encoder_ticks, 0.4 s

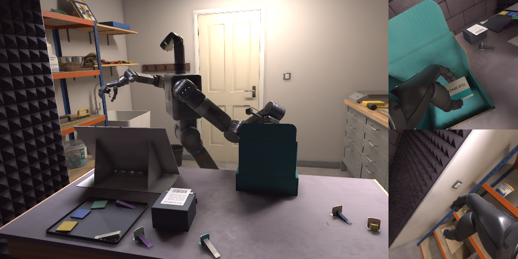R joints 70 89 -55 132 65 -48 39, 425 -298 1204, 41 11 -91, 87 24 42, 57, tips 15 10 124, 24 83 126, 7 83 125, -10 40 67, -21 39 59. L joints -46 8 120 96 76 -99 -25, -191 602 1012, 23 -14 -96, -51 -86 0, 50, tips 15 -11 124, 24 -76 125, 6 -77 125, -10 -43 56, -22 -42 51. Torso joints 390. Base. Camera 308 1561 1414, -24 -94 -24, -97 25 -4
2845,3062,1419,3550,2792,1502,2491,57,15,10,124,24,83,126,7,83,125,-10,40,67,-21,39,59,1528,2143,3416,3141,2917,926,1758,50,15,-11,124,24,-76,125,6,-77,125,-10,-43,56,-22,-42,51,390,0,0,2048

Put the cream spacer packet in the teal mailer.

2845,3062,1420,3551,2791,1502,2492,58,15,10,124,24,83,126,7,83,125,-10,40,67,-21,39,59,1548,2130,3398,3137,2896,951,1736,35,15,-23,124,24,-69,125,6,-71,124,-10,-43,56,-21,-41,52,390,0,0,2048
